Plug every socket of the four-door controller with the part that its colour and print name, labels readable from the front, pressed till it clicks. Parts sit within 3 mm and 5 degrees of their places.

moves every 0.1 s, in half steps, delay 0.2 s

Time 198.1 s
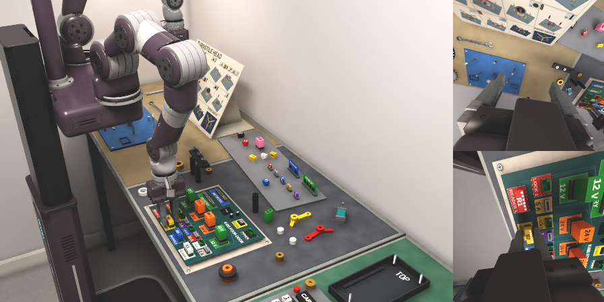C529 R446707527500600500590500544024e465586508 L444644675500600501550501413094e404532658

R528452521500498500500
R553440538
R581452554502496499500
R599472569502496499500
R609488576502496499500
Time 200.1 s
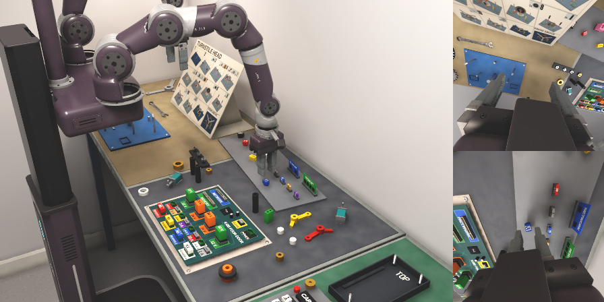C529 R517699575500600500585500553027e490578572 L444644675500600501550501413094e404532657

R497510500
R496522498
R496530498
R497530500
R497526500
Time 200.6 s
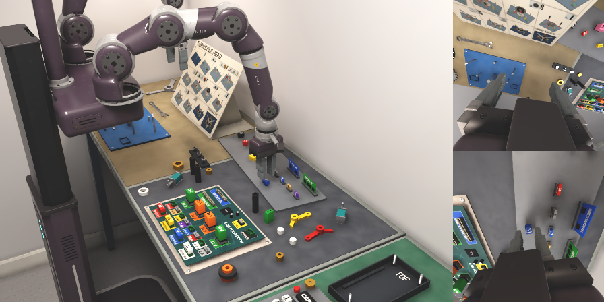C529 R517703575500600500585500553027e491582572 L444644675500600501550501413094e404532657

R497518500
hold
R497500500
R497498500500500500473
hold
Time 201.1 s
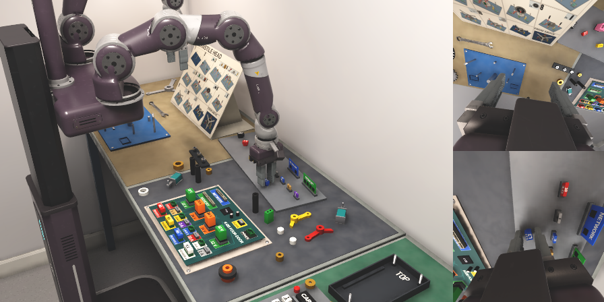C529 R517707575500600500585500553027e492586572 L444644675500600501550501413094e404532657

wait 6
R496498501
hold
hold
hold
R492482493499512498500
R485460486499528498500
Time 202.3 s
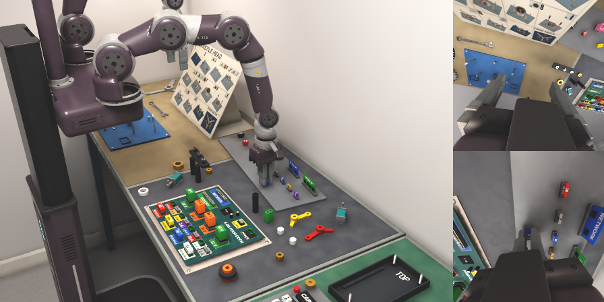C529 R517707575500600500585500553013e492586572 L444644675500600501550501413094e404532657

R470432470500556500500
R454412455501582502500
R438404441501600502500e470400457 Le501504502
R431408434500610503500
R427426430500614503500
